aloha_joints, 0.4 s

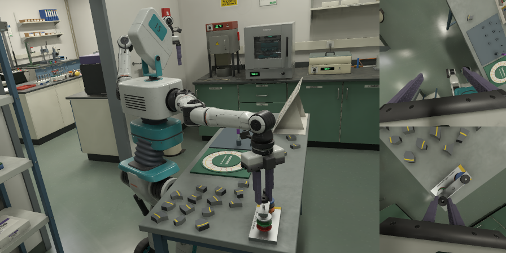R joints 82 133 -84 41 -87 94 -155, -174 -780 960, -1 0 -100, 90 -44 -1, 28. L joints 157 24 -137 66 -35 108 -155, 437 243 1277, 0 0 -100, 0 -100 0, 128. Torso joints 345. Base. Camera -918 -1236 1519, 66 67 -32, 69 -72 -10
[2.733, 0.413, -2.392, 1.154, -0.602, 1.879, -2.699, 1.00, 1.438, 2.322, -1.470, 0.722, -1.523, 1.639, -2.708, 0.22, 0.345, 0.000, 0.000, 0.000]

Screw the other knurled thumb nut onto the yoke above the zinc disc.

[2.733, 0.413, -2.392, 1.154, -0.603, 1.879, -2.699, 1.00, 1.458, 2.319, -1.486, 0.712, -1.521, 1.631, -2.865, 0.14, 0.345, 0.000, 0.000, 0.000]
